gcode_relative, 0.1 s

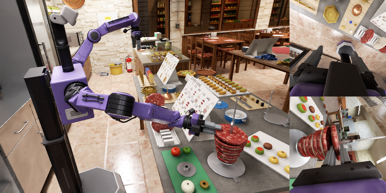R 629 -562 194, 71 -70 -11, 7 -7 99, 19. L 577 317 457, 0 0 -100, 0 -100 0, 94. Base. Camera 85 -1065 693, 33 85 -42, 92 -39 -6

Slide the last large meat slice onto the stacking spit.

T1 G91 G1 X-8.0 Y9.5 Z2.3 A0.6 B0.3 C-0.5 S18.8
